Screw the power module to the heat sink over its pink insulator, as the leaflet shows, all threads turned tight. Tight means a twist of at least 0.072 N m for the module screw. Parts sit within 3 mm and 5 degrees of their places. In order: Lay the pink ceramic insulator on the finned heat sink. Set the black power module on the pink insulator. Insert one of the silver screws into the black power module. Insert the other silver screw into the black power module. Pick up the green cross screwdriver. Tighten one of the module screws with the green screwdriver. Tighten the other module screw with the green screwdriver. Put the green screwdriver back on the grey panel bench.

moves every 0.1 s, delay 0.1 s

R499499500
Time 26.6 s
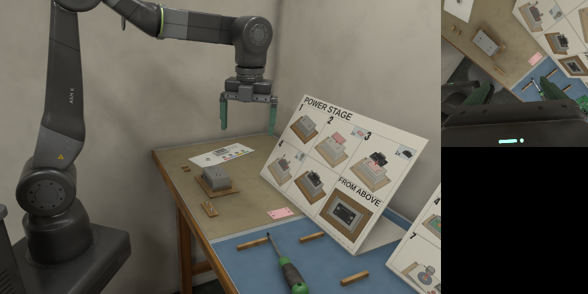C524 R519570441500600500595500470110e431488424

R504502496500509500500
R512506490500524500500
R517507487500535500500
R518507487500539500500
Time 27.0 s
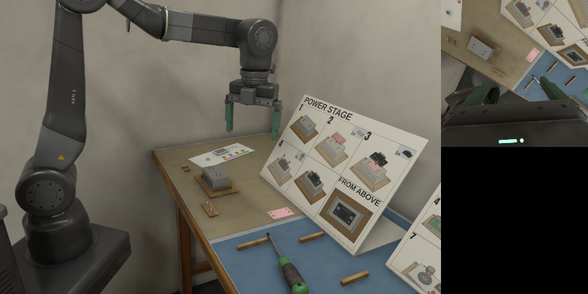C524 R523572439500600500586500448110e434489424

R518508486500540499500
R519508485500539499500
R513506489500528500500
R505503495500512500500
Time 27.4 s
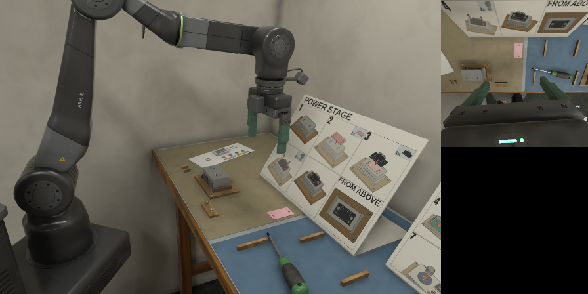C524 R531576432500600500543500410110e441492424

hold
R499499500
R499499500500499500460
R502506501500500500460
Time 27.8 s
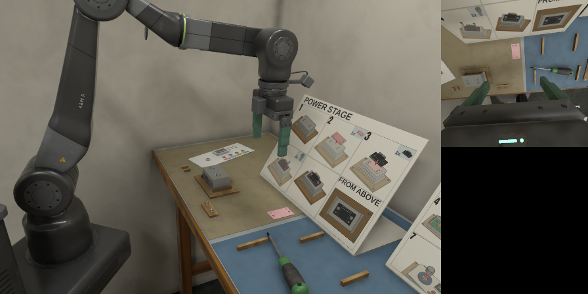C524 R532576432500600500539500408110e443492424

R506517502500500500460
R511529503500500500466
R514538503
R516544504
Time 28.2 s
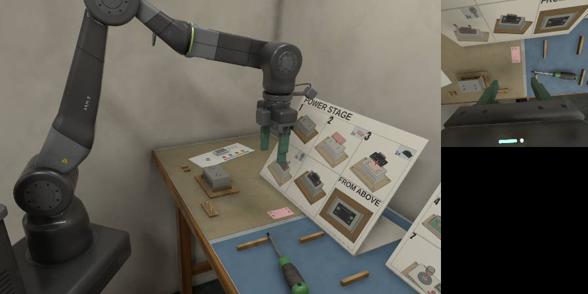C524 R536585433500600500538500408070e447494425

R516545504
R514542503
R511538502
R507532502
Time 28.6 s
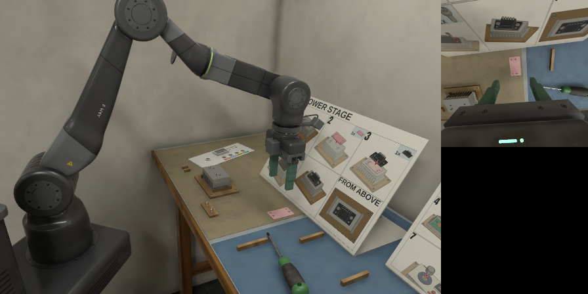C524 R543605434500600500538500408065e460502428

R503526501
R500516501
R499506500
hold
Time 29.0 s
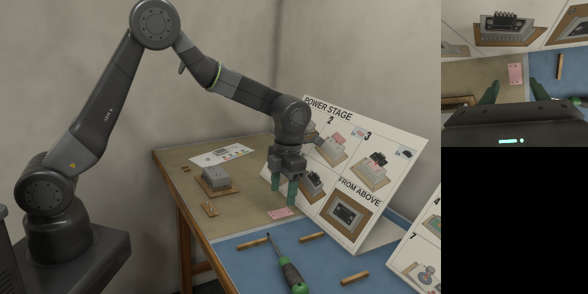C524 R544615435500600500538500408065e466506430

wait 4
R499498500
hold
hold
R499501500500500500484
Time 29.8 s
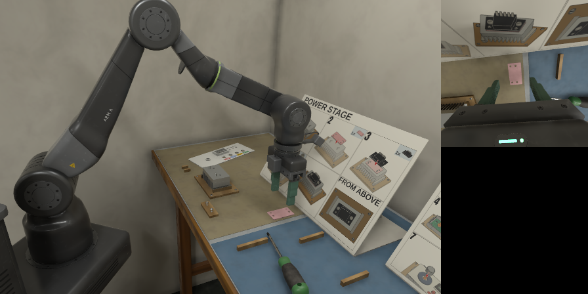C524 R544614435500600500538500408065e466506430

R499510499
R499519499
R499523499
R499523499
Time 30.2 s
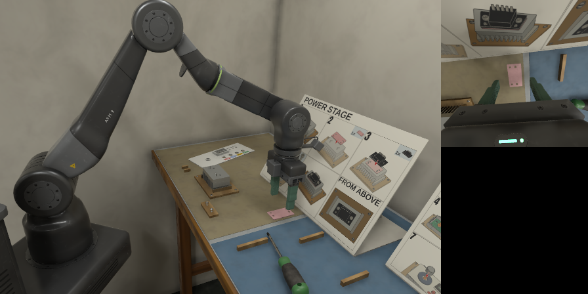C524 R544619435500600500538500408059e468508430

R499518499
R499512500
R499506500
hold
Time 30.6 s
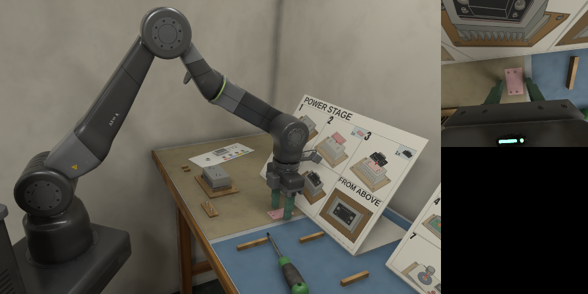C524 R544627434500600500538500408049e471511431

hold
R499500500500499500497
hold
hold
hold
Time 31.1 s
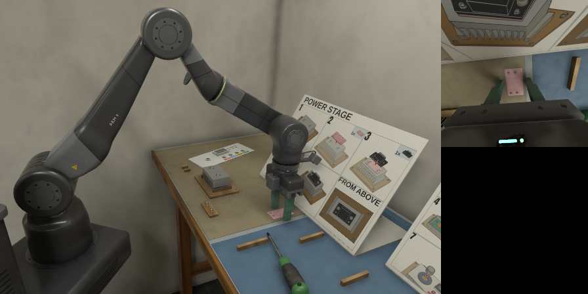C524 R544628434500600500539500408050e472511431

R500500500500500500497
hold
R500500500500500499497
hold
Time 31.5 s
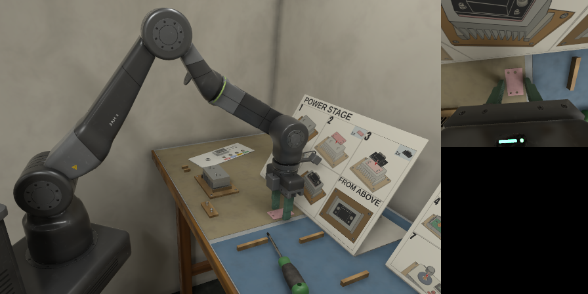C524 R544628434500600500539500408043e472511431

R499500500500501500497
hold
R499500500500500500497
hold
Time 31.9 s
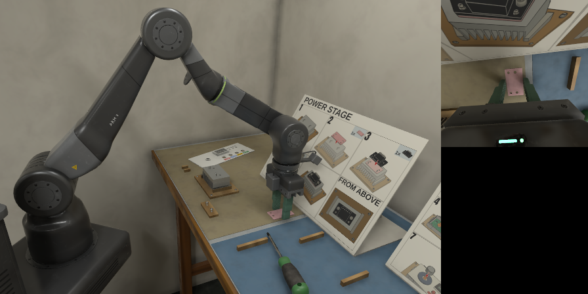C524 R544628434500600500539500408038e472511431

R499500500500500500497
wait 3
R499487500500499500500
R496473502500496500500
R486463511500484499500
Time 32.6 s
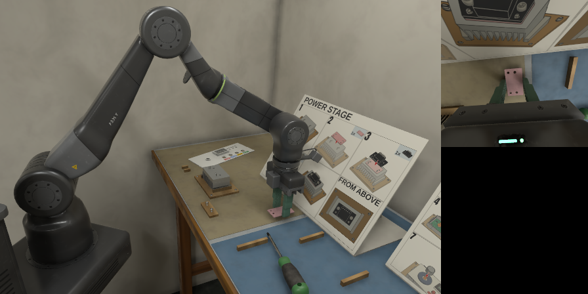C524 R544624435500600500540500408035e471510431

R476462520500471500500
R468469526500464500500
R465478528500460500500
R464483529500459500500
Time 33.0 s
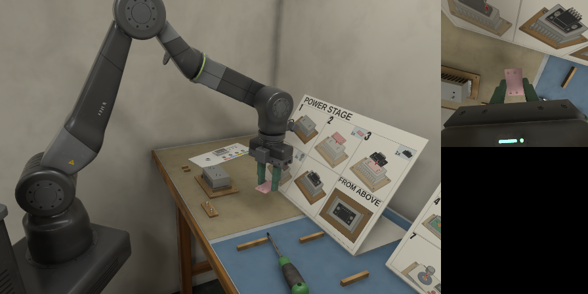C524 R533610444501600500576500435035e458501432

R465485528500459500500
R464488529500458500500
R463489530500459501500
R462491531500461501500
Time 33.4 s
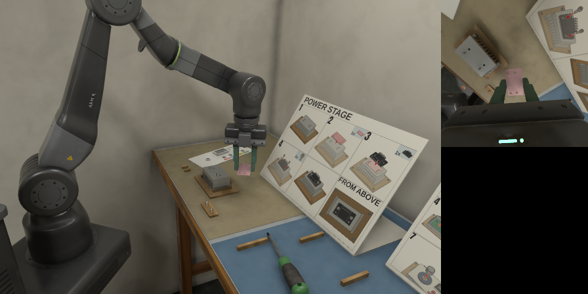C524 R518604457501600500600499492035e445495434

R462493530500465500500
R466499527500475500500
R472505522500485500500
R481512514500493500500
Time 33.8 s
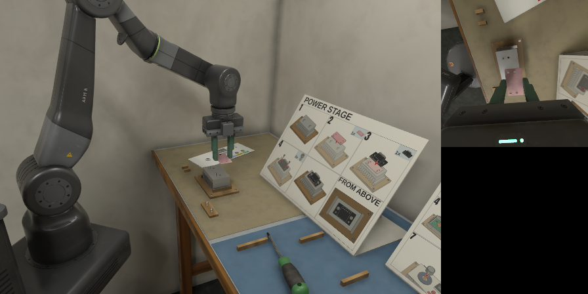C524 R503603469501600500593500537035e434491436

R490514507
R496510503
hold
R499499499501500500500
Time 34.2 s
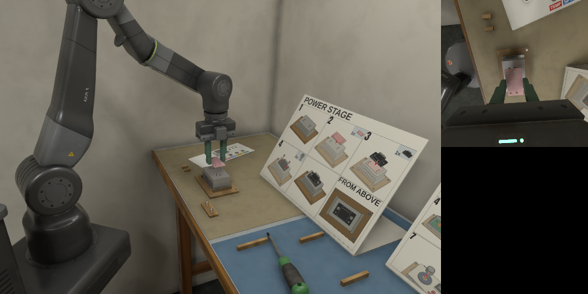C524 R499607472501600500591500540035e434492439

hold
hold
R499505500
R500510500
